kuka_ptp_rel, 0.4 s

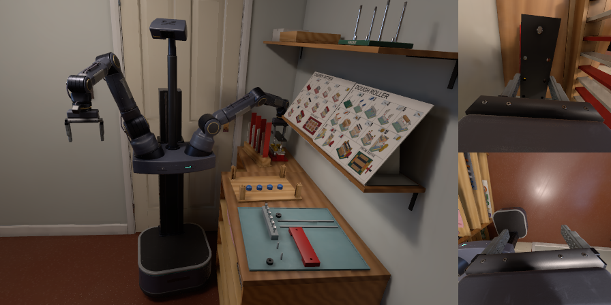R joints -11 1 -29 93 -19 81 -16, 363 -398 350, 0 0 -100, 0 -100 0, 110. L joints 98 42 -30 48 30 76 -131, -130 760 164, 0 0 -100, -18 -98 0, 58. Torso joints 576. Base. Camera 1605 -179 772, -88 29 -37, 29 95 7

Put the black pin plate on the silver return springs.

L: PTP_REL {A1 0.01, A2 0.57, A3 0.19, A4 -0.05, A5 0.19, A6 -0.63, A7 0.16}
L: GRIP(49.3)
